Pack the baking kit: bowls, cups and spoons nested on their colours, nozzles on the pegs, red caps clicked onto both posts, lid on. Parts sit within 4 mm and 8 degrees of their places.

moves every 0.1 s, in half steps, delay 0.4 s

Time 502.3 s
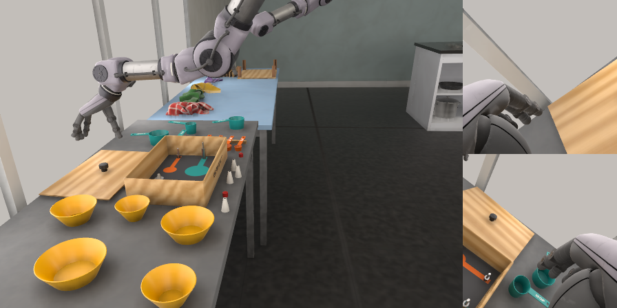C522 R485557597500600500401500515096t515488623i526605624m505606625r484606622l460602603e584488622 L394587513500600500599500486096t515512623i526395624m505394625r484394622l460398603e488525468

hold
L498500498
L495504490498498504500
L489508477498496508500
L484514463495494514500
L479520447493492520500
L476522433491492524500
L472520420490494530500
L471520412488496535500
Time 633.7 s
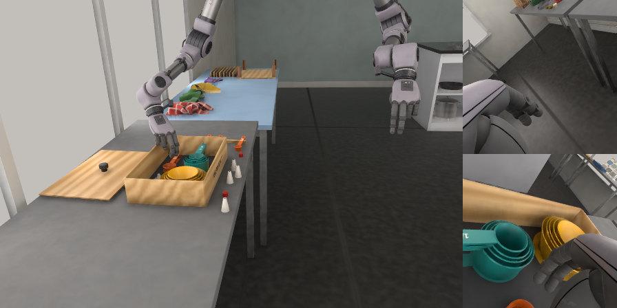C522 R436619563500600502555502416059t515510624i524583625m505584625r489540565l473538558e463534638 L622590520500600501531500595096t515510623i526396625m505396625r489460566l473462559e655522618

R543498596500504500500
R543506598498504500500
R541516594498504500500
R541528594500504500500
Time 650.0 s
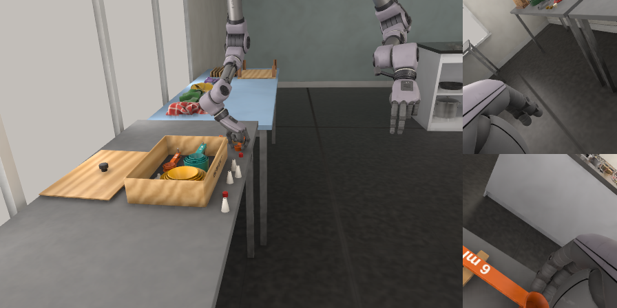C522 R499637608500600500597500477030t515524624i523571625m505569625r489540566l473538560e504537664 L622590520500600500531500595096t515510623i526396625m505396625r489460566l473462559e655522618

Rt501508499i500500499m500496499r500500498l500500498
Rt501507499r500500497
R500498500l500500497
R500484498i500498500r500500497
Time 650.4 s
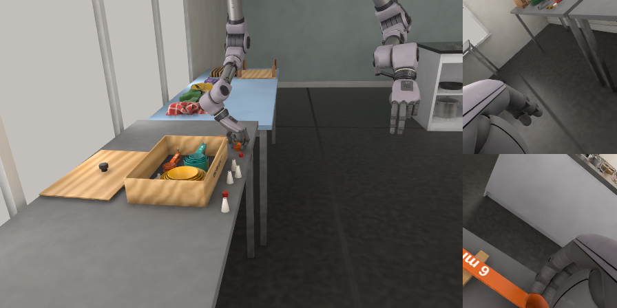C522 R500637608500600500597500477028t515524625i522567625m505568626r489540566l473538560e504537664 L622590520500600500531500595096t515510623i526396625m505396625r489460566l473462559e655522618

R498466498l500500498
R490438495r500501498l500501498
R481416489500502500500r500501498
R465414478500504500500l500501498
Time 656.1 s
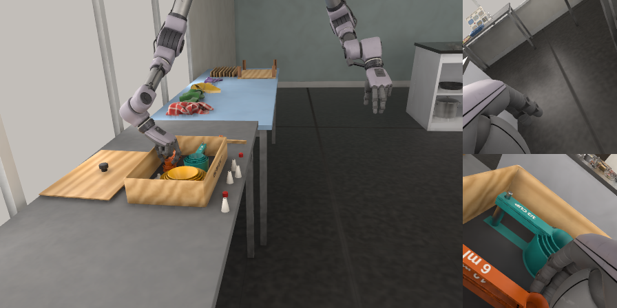C522 R434630560500600502599500486027t515526625i522568625m505567626r488541560l473539554e438530613 L625590575500600500497500600096t515510623i526396625m505396625r489460566l473462559e622522679

R500504500t500499500i500501500m500501500
R500502500
Rt500499500i500502500m500501500
R500498500t500499500m500502500
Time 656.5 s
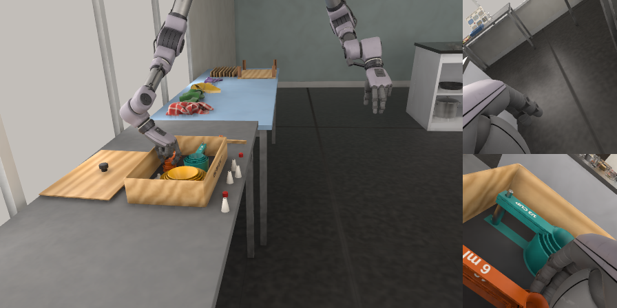C522 R434631560500600502599500486027t516526625i522568625m505567626r488541560l473539554e438530612 L625590575500600500497500600096t515510623i526396625m505396625r489460566l473462559e622522679

R500484502t500497500i500503500m500504500
R502466504t500494500i501506500m500507500r500500502l500500502
R507448512i500505500r500499504l500499503
R515434521i500502500r500499504l500499504
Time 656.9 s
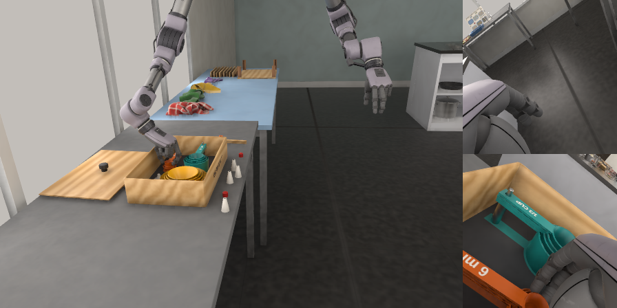C522 R434631560500600502599500486030t515524625i523570625m505569626r488541560l473539554e438530611 L625590575500600500497500600096t515510623i526396625m505396625r489460566l473462559e622522679

R530432542500502498500m500501499r500499504l500499503
R543438560500504498500
R554452575500504500500l500500501
R560470581500504500500l500500501
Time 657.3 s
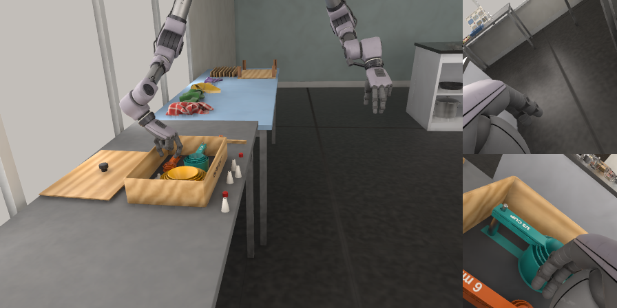C522 R435622561500600502599501486041t515519625i523575625m505575626r489540563l473538556e436532622 L625590575499600500497500600096t515510623i526396625m505396625r489460566l473462559e622522679

R563484586500504498500
R561494586500504498500
R561502586500504498500
R561508586498504500500
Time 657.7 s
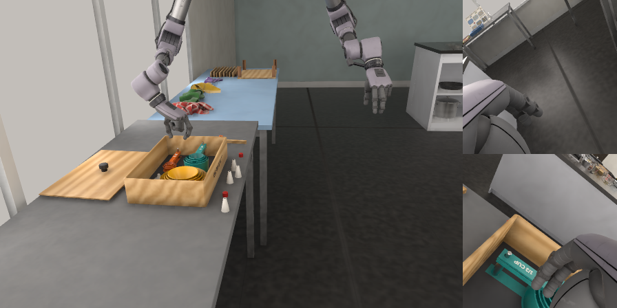C522 R445610575499600501599501483042t515518625i523575625m505575625r489540566l473538559e431533646 L625590575499600500497500600096t515510623i526396625m505396625r489460566l473462559e622522679

R561516586498504500500
R558526581500504500500
R552544571500504500500
R543564558
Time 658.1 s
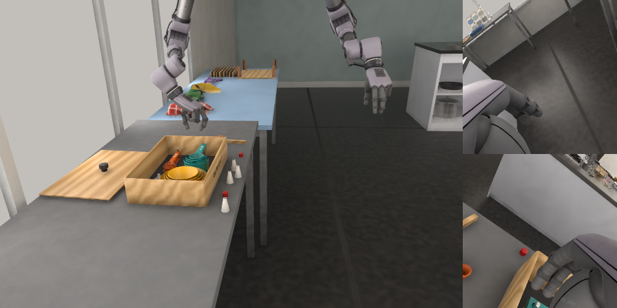C522 R459609594500600501598500480042t515518625i523575625m505575625r489540566l473538559e437532667 L625590575500600500497500600096t515510623i526396625m505396625r489460566l473462559e622522679

R528564538500502500500
R511548517
R502528504
R500510500
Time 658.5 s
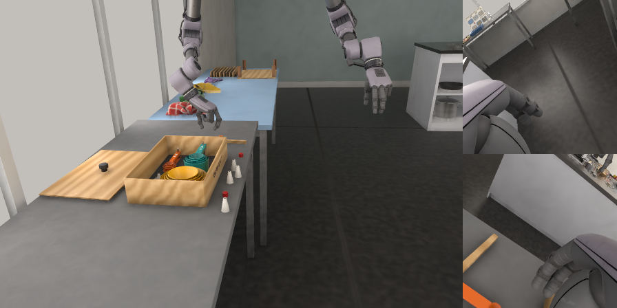C522 R471617611500600500597500477042t515518625i523575625m505575625r489540566l473538559e451530682 L625590576500600500497500600096t515510623i526396625m505396625r489460566l473462559e622522679

hold
hold
R500502500t500501499
R500510500t500504499i500497500m500497500
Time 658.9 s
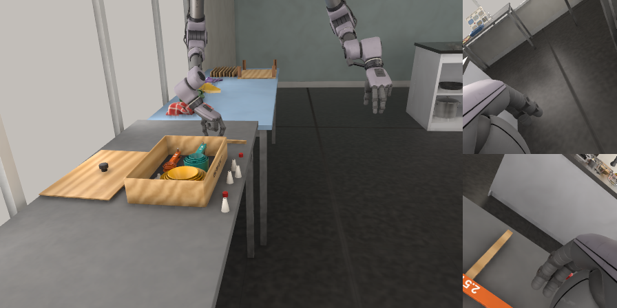C522 R474626614500600500597500477042t515518625i523575625m505575625r489540566l473538559e457531682 L625590575500600500497500600096t515510623i526396625m505396625r489460566l473462559e622522679

R500522498t500505499i500498500m500498500
R498536498t501515498i500493499m500494499r500501498l500500498
R498546498t500501500i500499500m500499500r500500501l500500501
R500540500t500505499i500496499m500496499r500500499l500500499
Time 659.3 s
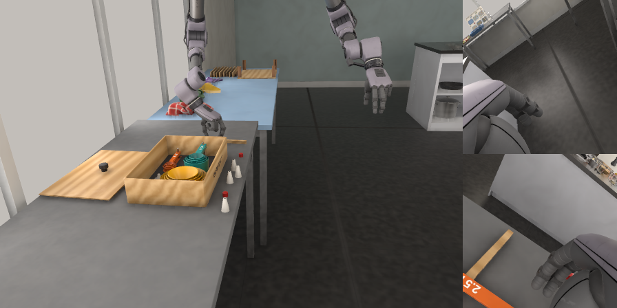C522 R474626614500600500597501477041t515519624i523575625m505575625r489540566l473538559e457532682 L625590575500600500497500600096t515510623i526396625m505396625r489460566l473462559e622522679

R500528500t499493501i500502501m500501501r500500501l500500501
R500512500
Rr500500501
Ri500501500
